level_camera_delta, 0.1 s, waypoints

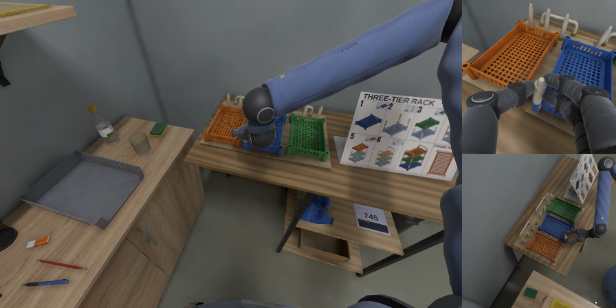R 65 504 615, -8 60 80, 99 -3 11, 11, tips 0 -17 176, 15 16 177, -15 16 177. Base. Camera 628, 0 72 69, 100 0 0

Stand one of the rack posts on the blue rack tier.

R500500500500500500511t500493500i500507500m500507500 B500500500
